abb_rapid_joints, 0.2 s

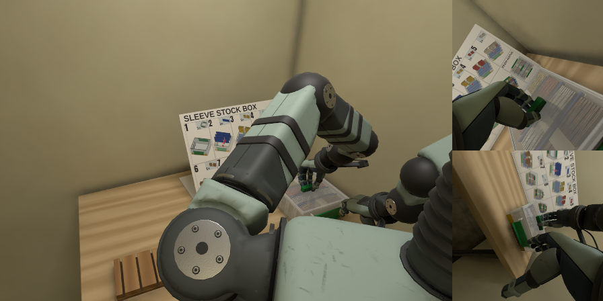R joints 132 9 46 133 44 33 -24, 439 -68 95, 26 -27 -93, 76 64 3, 81, tips 12 -11 103, 18 89 104, 4 89 105, -11 90 102. L joints 121 -15 36 76 56 -11 29, 590 45 89, -1 1 -100, -85 -52 0, 9, tips 13 -27 105, 18 -49 105, 3 -47 105, -11 -46 103. Torso joints 644. Base. Camera -138 148 584, 85 19 -49, 24 -97 3
T_ROB_R: MoveAbsJ [132.0,9.3,46.0,132.9,44.5,32.8,-24.1], vmax, fine, tool0;
T_ROB_R: g_MoveTo 80.6;
T_ROB_R: Set_thumb [12.3,-10.5,102.9];
T_ROB_R: Set_index [18.0,88.8,104.0];
T_ROB_R: Set_middle [3.6,89.2,105.1];
T_ROB_R: Set_ring [-10.8,90.2,102.3];
T_ROB_L: MoveAbsJ [120.5,-15.2,35.5,75.9,55.7,-11.0,29.0], vmax, fine, tool0;
T_ROB_L: g_MoveTo 8.7;
T_ROB_L: Set_thumb [12.9,-26.5,104.6];
T_ROB_L: Set_index [18.1,-48.6,105.4];
T_ROB_L: Set_middle [3.5,-47.1,105.1];
T_ROB_L: Set_ring [-10.8,-46.1,102.6];
Set_torso [643.8];
Set_base [0.0,0.0,0.0];

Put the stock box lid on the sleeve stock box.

T_ROB_R: MoveAbsJ [132.0,9.2,46.0,133.0,44.5,32.9,-24.0], vmax, fine, tool0;
T_ROB_R: g_MoveTo 80.3;
T_ROB_R: Set_thumb [12.4,-10.6,102.9];
T_ROB_R: Set_index [17.9,88.1,104.5];
T_ROB_R: Set_middle [3.6,89.1,105.1];
T_ROB_R: Set_ring [-10.7,89.3,102.2];
T_ROB_L: MoveAbsJ [122.5,-13.6,36.9,81.4,56.2,-9.0,31.4], vmax, fine, tool0;
T_ROB_L: g_MoveTo 0.0;
T_ROB_L: Set_thumb [11.6,-43.6,98.7];
T_ROB_L: Set_index [17.1,-39.1,101.7];
T_ROB_L: Set_middle [3.7,-39.8,101.7];
T_ROB_L: Set_ring [-10.5,-43.8,101.7];
